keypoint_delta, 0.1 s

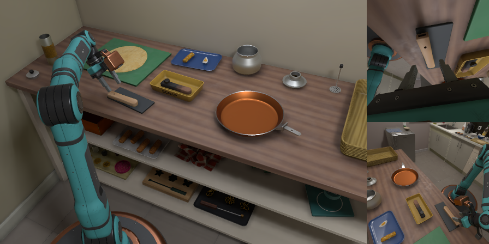R -383 948 1313, 45 85 -28, 53 0 85, 56. Camera 1034, -5 67 74, 100 7 0

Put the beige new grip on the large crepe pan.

R502508500502501505496501495
